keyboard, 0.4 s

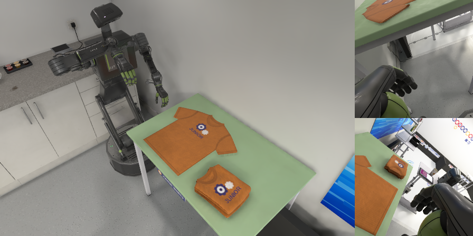R -297 786 1170, 9 99 -13, 59 -16 -79, 52, tips 15 13 124, 21 80 125, 4 80 125, -12 81 122, -27 83 109. L -199 1269 1538, -22 95 -21, -71 -1 71, 52, tips 15 -13 125, 21 -80 125, 4 -80 125, -12 -81 122, -27 -83 109. Base. Camera 1986, -3 68 73, 100 4 0

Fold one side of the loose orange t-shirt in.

R> d14 f36 s17 k1 l1 L> d41 r52 s36 k9 e1 l11
